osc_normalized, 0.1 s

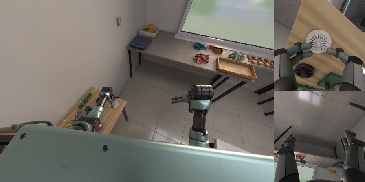R 436 -284 313, 27 -11 -96, 1 99 -11, 126, tips 0 -75 146, 12 74 147, -12 74 147. L 478 291 38, 0 0 -100, -98 -22 0, 32, tips 0 25 129, 12 -24 130, -12 -24 130. Base. Camera 122 8 892, 53 6 -85, 12 -99 0

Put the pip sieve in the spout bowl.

[0.000, 0.000, 0.000, 0.000, 0.000, 0.000, -1.00, 0.000, 0.000, 0.000, 0.000, 0.000, 0.000, 0.000, 0.000, 0.000, 0.001, 0.001, -0.037, 0.000, 0.000, 0.000, 0.60, 0.000, -0.006, 0.000, 0.000, 0.009, 0.000, 0.000, 0.009, 0.000, 0.000, 0.000, 0.000]
